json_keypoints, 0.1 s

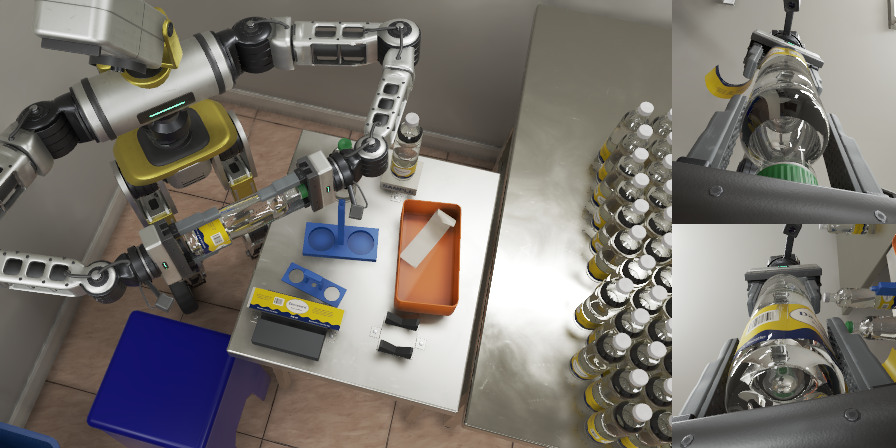R 422 -18 378, 0 100 1, 25 1 -97, 66. L 422 78 379, 0 -100 -1, -10 -1 100, 58. Base. Camera 932 -62 1393, -38 20 -90, 47 88 0
{"right": {"points": [421.3, -137.8, 376.5, 410.9, -18.3, 419.6, 432.6, -17.3, 336.4]}, "left": {"points": [422.1, 198.1, 380.6, 418.0, 77.7, 418.1, 425.5, 78.5, 340.7]}, "base": [0.0, 0.0, 0.000]}

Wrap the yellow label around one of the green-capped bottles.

{"right": {"points": [420.4, -138.0, 376.4, 427.6, -18.5, 420.4, 413.2, -17.4, 335.6]}, "left": {"points": [421.2, 198.7, 380.7, 414.8, 78.6, 414.0, 427.0, 78.8, 346.7]}}
